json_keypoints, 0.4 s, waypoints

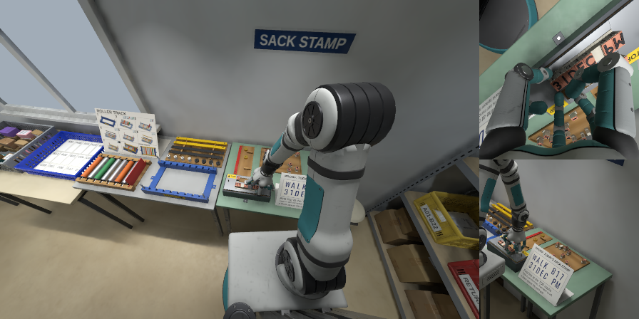R 438 72 93, 6 16 -99, 98 -20 3, 33, tips 0 -31 147, 26 -9 109, 12 17 146, -13 17 146, -26 -8 108. Base. Camera 18 184 851, 62 -2 -78, -3 -100 0
{"arm": {"points": [430.8, 52.5, 211.5, 411.8, 77.0, 92.6, 463.8, 66.3, 93.9], "thumb": [0.0, -31.4, 146.8], "index": [25.9, -8.5, 108.6], "middle": [11.7, 17.3, 146.3], "ring": [-12.5, 17.3, 146.2], "little": [-25.7, -7.9, 108.5]}, "base": [0.0, 0.0, 0.000]}

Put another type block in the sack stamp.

{"arm": {"points": [430.9, 52.4, 214.6, 413.5, 76.6, 95.7, 462.2, 66.6, 96.9], "thumb": [0.0, -29.0, 146.7], "index": [26.0, -8.6, 108.8], "middle": [11.7, 16.3, 146.3], "ring": [-11.5, 16.3, 146.2], "little": [-25.8, -7.9, 108.4]}, "base": [-0.1, 0.1, 0.000]}
